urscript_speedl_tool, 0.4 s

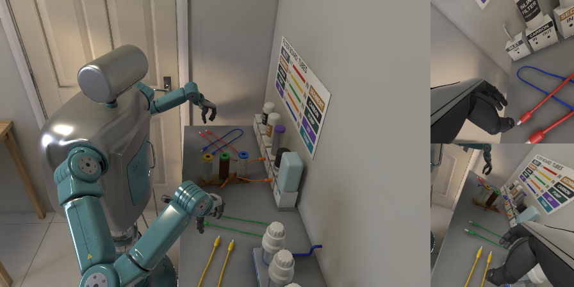R 6 743 627, 0 100 -1, 55 1 83, 58, tips 15 10 124, 21 83 125, 4 83 125. L -8 848 1403, -2 100 2, -74 0 -67, 27, tips 15 -25 125, 21 -67 125, 4 -68 125. Base. Camera 928, 2 58 81, 100 -3 0

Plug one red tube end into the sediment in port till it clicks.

speedl(in_tool([0.000, 0.000, 0.000, 0.00, 0.00, 0.00]), a=5) # right
rq_move(100) # right
set_thumb([0.000, 0.000, 0.000]) # right
set_index([0.000, 0.000, 0.000]) # right
set_middle([0.000, 0.000, 0.000]) # right
speedl(in_tool([0.032, 0.006, 0.091, -0.02, 0.00, 0.02]), a=5) # left
rq_move(183) # left
set_thumb([0.000, 0.000, 0.000]) # left
set_index([0.000, 0.000, 0.000]) # left
set_middle([0.000, 0.000, 0.000]) # left
set_base([0.000, 0.000, 0.000])
